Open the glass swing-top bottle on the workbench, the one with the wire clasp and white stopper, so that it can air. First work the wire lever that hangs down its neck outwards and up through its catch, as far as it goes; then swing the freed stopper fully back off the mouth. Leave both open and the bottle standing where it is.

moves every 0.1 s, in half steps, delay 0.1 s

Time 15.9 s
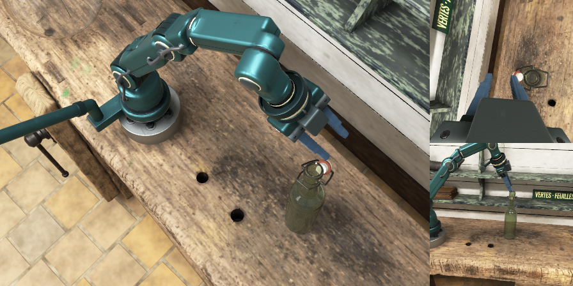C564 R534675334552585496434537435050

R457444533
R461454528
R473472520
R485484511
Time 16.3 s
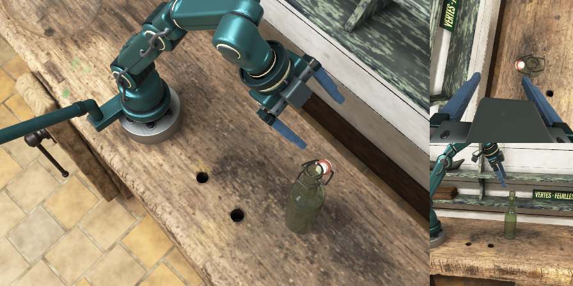C564 R527665339552585496434537435080

hold
R497498501
hold
hold
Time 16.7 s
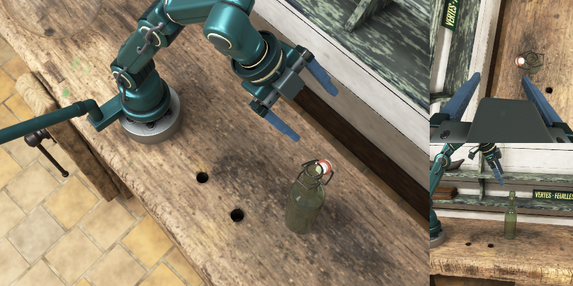C564 R525664340552585496434537435080

hold
hold
hold
hold
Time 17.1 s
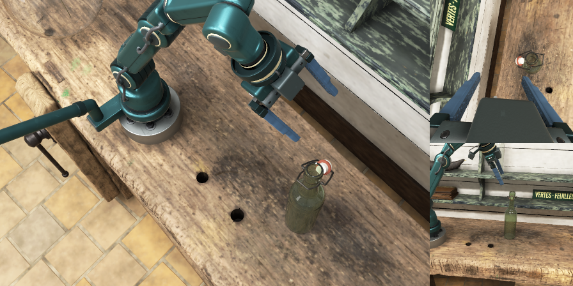C564 R525664340552585496434537435080

hold
hold
hold
hold
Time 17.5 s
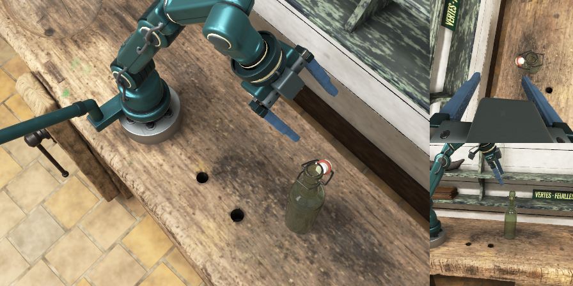C564 R525664340552585496434537435080

done
